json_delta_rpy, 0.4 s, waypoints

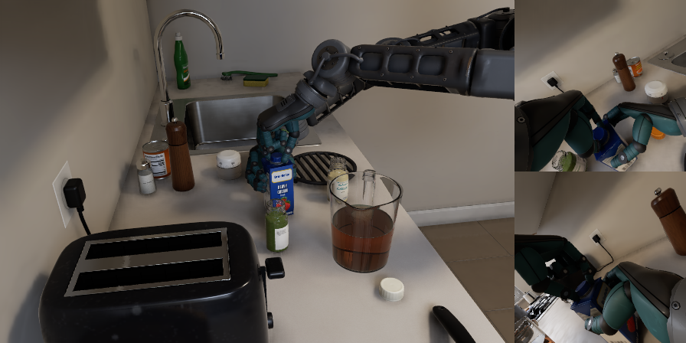R 735 122 86, -16 95 -28, 98 17 3, 47, tips 19 12 124, 22 74 126, 4 74 125, -12 74 123. L 735 116 135, 5 -8 -100, -100 -2 -5, 6, tips -1 -31 121, 17 -60 124, 7 -45 63, -10 -38 59. Camera 841 946 525, -7 -89 -45, -99 10 -5

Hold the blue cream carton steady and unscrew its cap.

{"right": {"position": {"x": -0.8, "y": -1.1, "z": -5.9}, "rotation": {"roll": -0.4, "pitch": 0.4, "yaw": -0.4}, "grip": 0.33, "thumb": {"thumb_x": -1.4, "thumb_y": 38.3, "thumb_z": -10.0}, "index": {"index_x": -1.8, "index_y": -22.5, "index_z": -6.2}, "middle": {"middle_x": -0.1, "middle_y": -10.8, "middle_z": -2.7}, "ring": {"ring_x": -0.5, "ring_y": -5.9, "ring_z": -1.1}}, "left": {"position": {"x": -2.3, "y": -3.6, "z": -1.2}, "rotation": {"roll": 0.0, "pitch": 0.7, "yaw": 0.4}, "grip": 0.00, "thumb": {"thumb_x": 20.5, "thumb_y": -32.9, "thumb_z": -13.1}, "index": {"index_x": 4.3, "index_y": 29.6, "index_z": -15.6}, "middle": {"middle_x": 0.0, "middle_y": -0.1, "middle_z": 0.0}, "ring": {"ring_x": -0.1, "ring_y": -0.7, "ring_z": -0.3}}}
